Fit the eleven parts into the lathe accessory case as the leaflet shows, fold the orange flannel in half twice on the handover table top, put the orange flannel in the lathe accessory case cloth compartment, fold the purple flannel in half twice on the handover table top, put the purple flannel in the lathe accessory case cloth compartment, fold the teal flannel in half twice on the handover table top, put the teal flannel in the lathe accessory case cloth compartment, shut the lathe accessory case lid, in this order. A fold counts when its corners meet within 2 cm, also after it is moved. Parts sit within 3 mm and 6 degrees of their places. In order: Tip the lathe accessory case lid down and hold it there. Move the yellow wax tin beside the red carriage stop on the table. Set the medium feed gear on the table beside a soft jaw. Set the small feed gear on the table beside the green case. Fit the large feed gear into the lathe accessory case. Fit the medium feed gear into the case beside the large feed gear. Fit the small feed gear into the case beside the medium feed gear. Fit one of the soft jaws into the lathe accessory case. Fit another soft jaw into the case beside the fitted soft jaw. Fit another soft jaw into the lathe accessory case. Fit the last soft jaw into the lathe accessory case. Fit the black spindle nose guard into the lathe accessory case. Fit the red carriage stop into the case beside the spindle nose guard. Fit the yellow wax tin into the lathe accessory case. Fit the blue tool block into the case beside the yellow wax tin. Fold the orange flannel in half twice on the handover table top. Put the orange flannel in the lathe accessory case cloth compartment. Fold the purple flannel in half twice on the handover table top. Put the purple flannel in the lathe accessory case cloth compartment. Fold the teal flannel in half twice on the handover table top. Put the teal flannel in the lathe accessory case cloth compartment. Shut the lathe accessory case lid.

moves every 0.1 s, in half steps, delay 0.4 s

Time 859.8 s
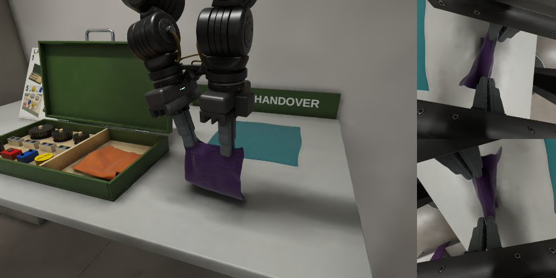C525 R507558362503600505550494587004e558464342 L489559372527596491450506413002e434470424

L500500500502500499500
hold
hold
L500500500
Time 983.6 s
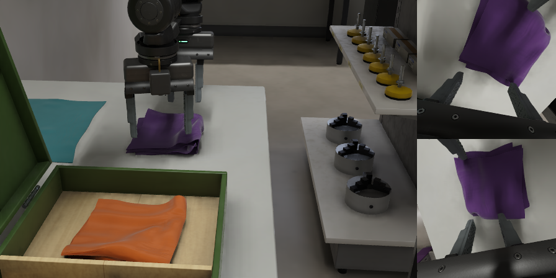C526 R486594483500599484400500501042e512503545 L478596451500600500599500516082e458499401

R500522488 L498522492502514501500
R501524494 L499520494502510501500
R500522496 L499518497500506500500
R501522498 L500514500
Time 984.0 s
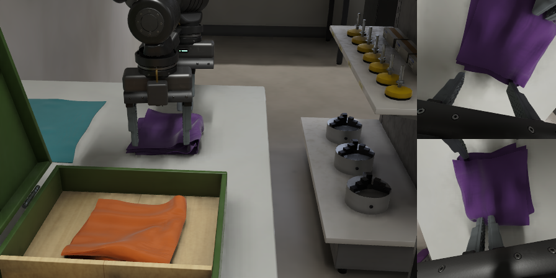C526 R487598480500599484400500501001e513506542 L477600450500600500600500505077e459501400

R501518498 L502512501
R500514500 L502508501
L500506500500500500503
R500504500 L497506501500502500500
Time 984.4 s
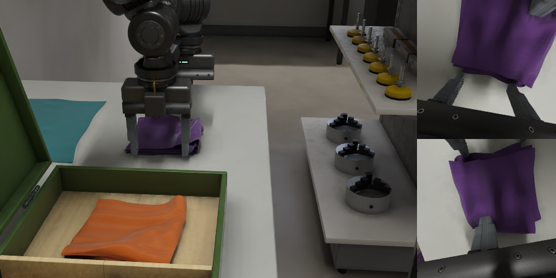C526 R487603479500599484400500502000e513509539 L477605449500600500600500498077e460502399

L497504501499504502507
L494504501499504502500
L494506501500504500504
L494506501500506500500
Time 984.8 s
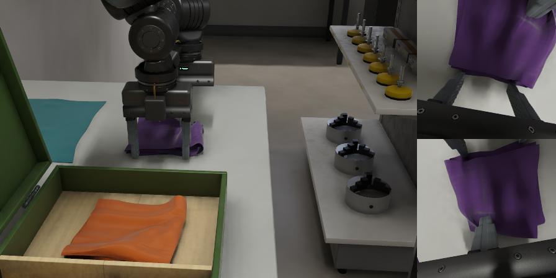C526 R487605478500599484400500501000e514510538 L477606449500600500600500497077e461503400

L494504501499506502504
L493504503499506502500
L493506503499506502500
hold
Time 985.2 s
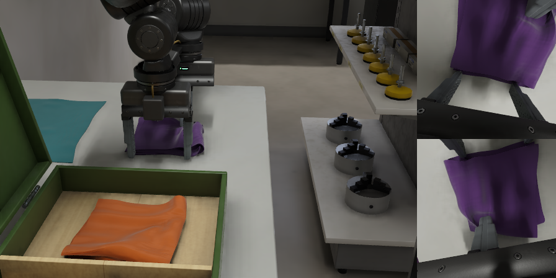C526 R487605478500599484400500501000e514510538 L477606449501600500600499495087e461503400

hold
hold
R500494500 L497496498
R500484500 L497486498
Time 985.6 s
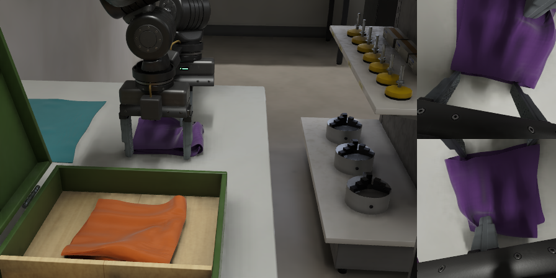C526 R487605478500599484400500501000e514510538 L476606450500600500600500490091e460502401

R500476500 L497478501
R500472500 L499474502
R502474501 L502474501e490480501
R502478501500500500510 L506476501502498501490e491482499
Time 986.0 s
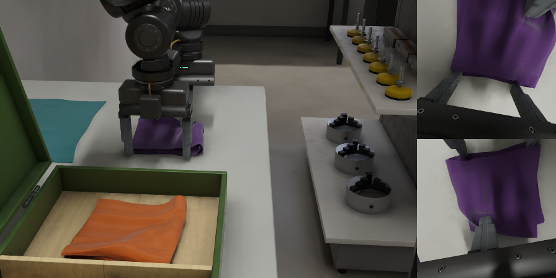C526 R487604478500599484400500501000e513510538 L476605450500600500599500490091e460502401

R507484500499500502509 L516482505504498500500
R512488500501500503514 L525488509506496501486
R514492500 L531492510509496501500
R514494500501500503514 L536492511509496501490
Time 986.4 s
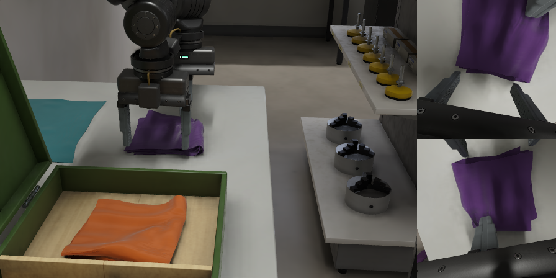C526 R487599479500599484400500501000e513508540 L476600450500600500599500490091e459499401

R514494500 L536492511508496503500
R514494500501500503509 L536492513508494503490
R514496500501500503500e503496511 L536492513510494504500
R516496501498500503508 L535492512511496502490
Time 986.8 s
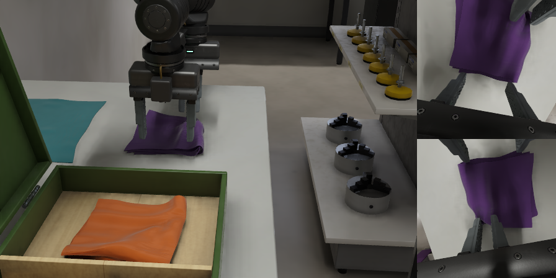C526 R489597479498599485400498501024e513507542 L481598452499600505600502492065e458499400

R516494501 L538494512509496501500
R514494500501500503500 L534494510508496503500
L522496507
R504500500 L508498503
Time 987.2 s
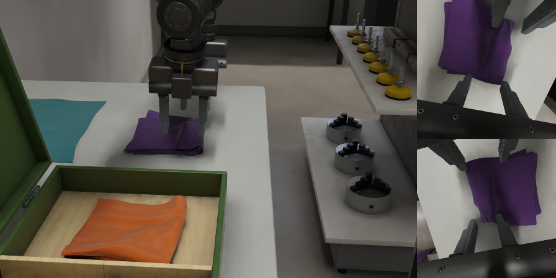C526 R492596478496599485400497502034e514507544 L487596454497599510600504496052e459501399

hold
L500500500
L498500499501500498509
L485506498504500498500
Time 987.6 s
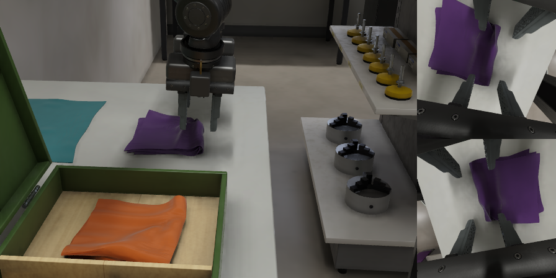C526 R494595479494599485400494502042e515507545 L494595456495599515600506499042e461504400

L471512494504502498518
L460514492507502497500e487492464
R498500499 L460514492508504495509
L459514491507504497500
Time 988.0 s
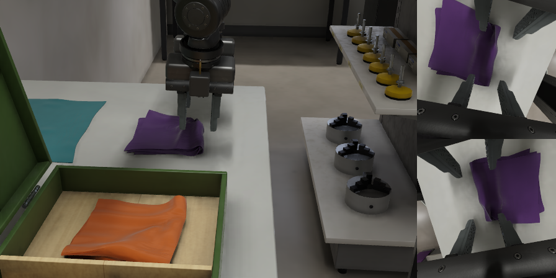C526 R494595479494599485400495502042e515507545 L493595456495599516600505498050e461504399

L462514493507502497509
L464514494507502497500
L468514494505502496500
L477514495504502498500
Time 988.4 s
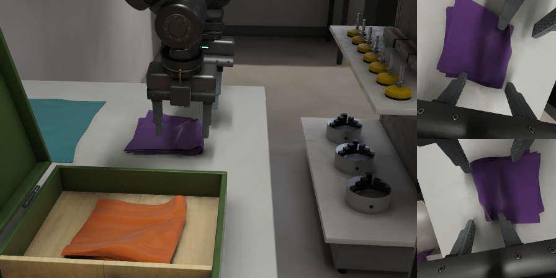C526 R494595479494599485400495502042e515507545 L486598454498598520600502497070e459503393

L489516498
L497516498
L500516500
L502514501
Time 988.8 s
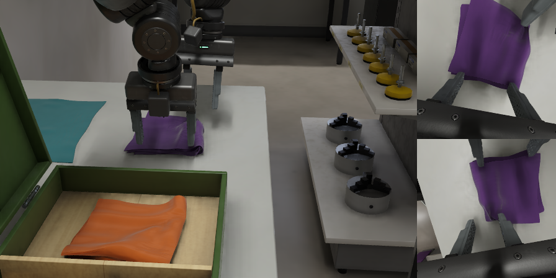C526 R494595479494599485400495502042e515507545 L479601453501597523600500495079e458502386

L502514501
L500508500
L498504499500500500503
L497506501500502500500
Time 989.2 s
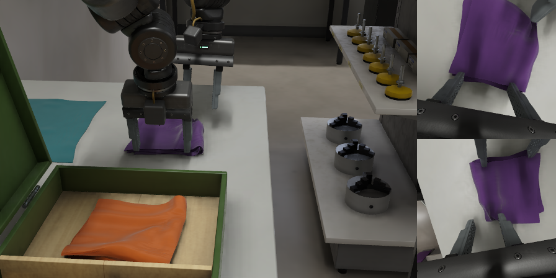C526 R494595479494599485400495502042e515507545 L478604453501597524600500495079e459504385

L497504501500502500506
L497504501500502500500
L497504501499504502504
L494504501
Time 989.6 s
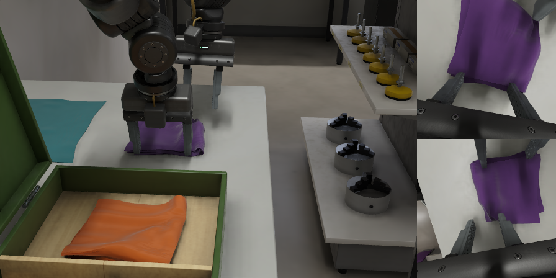C526 R494595479494599485400495502042e515507545 L478605453502597524600500495079e459505385

L496504502500504500503
L494504501
L496504500499504502503
L494504501
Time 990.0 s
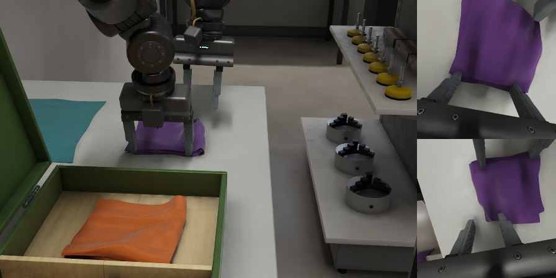C526 R494595479494599485400495502042e515507545 L477605453502597524600500492088e459504386

L496504502499504502500
hold
hold
hold
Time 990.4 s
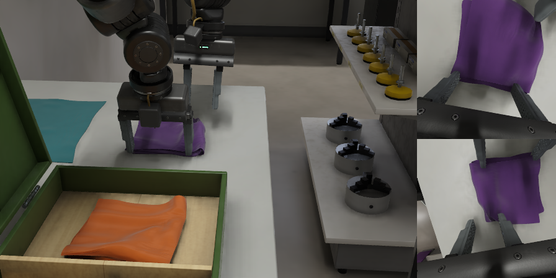C526 R494595479494599485400495502042e515507545 L477605454503597524600500490094e459504386

hold
L497496498
L497486498
L498480499e489484498
L503476499e490482501
L503478499
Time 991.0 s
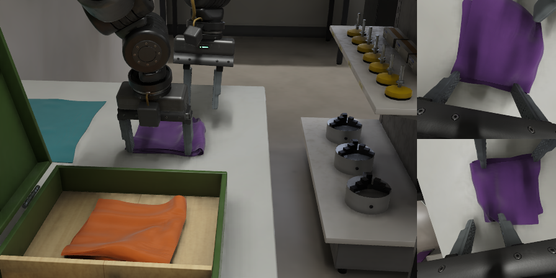C526 R494595479494599485400495502042e515507545 L476605454503597524599500489094e459504387

L507480500500498500487
L518484502499496502500
L530486505496496502474
L540488508495494504500
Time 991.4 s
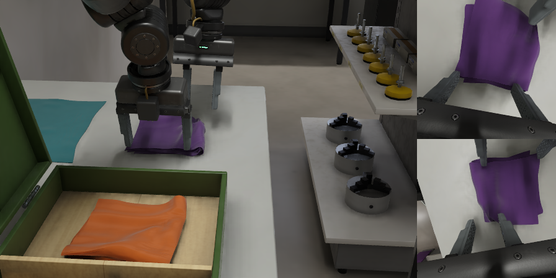C526 R494595479494599485400495502042e515507545 L476602454503597524599500489094e457501387

L543490506492492505461
L545490507492492505500
L543490506493494503460
L543490506495494504461e511504540
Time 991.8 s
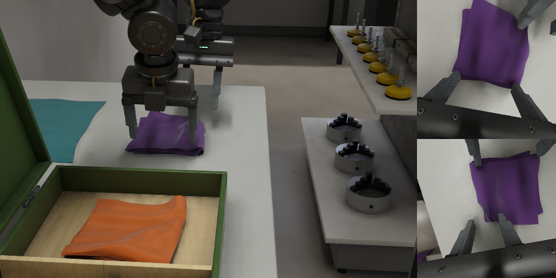C526 R494595479494599485400495502042e515507545 L478599454501597523600501490094e457500388

L540492504495494504500
L526494504496496502500
hold
hold
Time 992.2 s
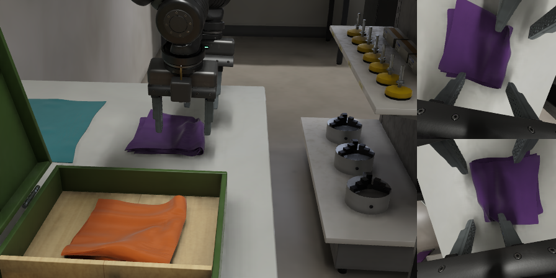C526 R494595479494599485400495502042e515507545 L488596455497598518600504496067e459502394

hold
L483506497504502498507
L468510494507504497514
L459514491508504495500
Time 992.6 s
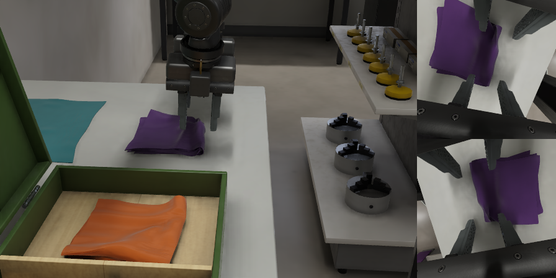C526 R494595479494599485400495502042e515507545 L494595456495599516600505499042e461503400

L458514492508504495520
L458514492508504495500
L459514493508504495507
L461514494508504495500
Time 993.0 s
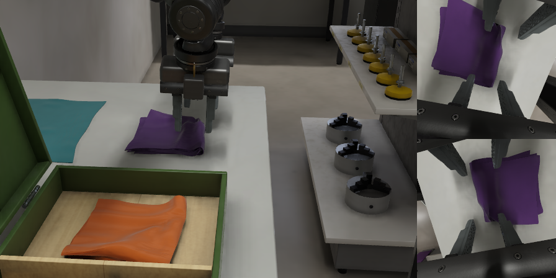C526 R494595479494599484400495502042e515507545 L491596456496598518600504497043e460503396

L467514496507504497500
L477516495506504499500
L488516497
L497518498
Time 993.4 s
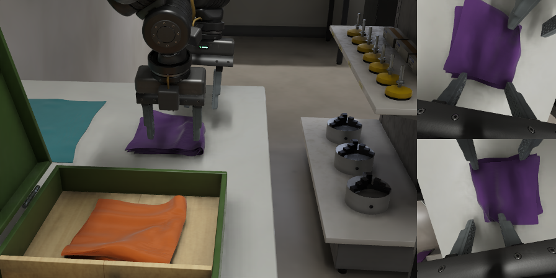C526 R494595479494599485400495502042e515507545 L482599454500597523600501495070e458502388

L500516500
L501516498e501504506
L500514500
hold
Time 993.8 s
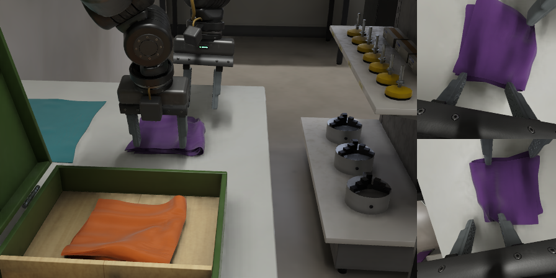C526 R494595479494599485400495502042e515507545 L477602453502596526600500492070e458503384

L500506500500500500503
L503506499
L503506499500500500506
L504506498
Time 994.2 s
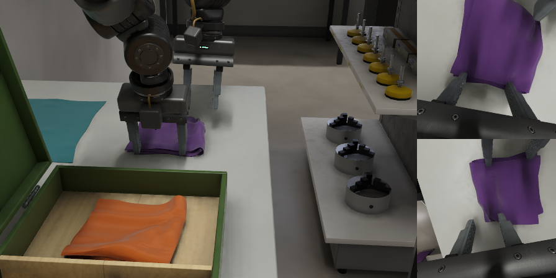C526 R494595479494599485400495502042e515507545 L477605453502596527600500492070e459504385

L506506499498500499504
hold
L506506499500502500504
L507506497
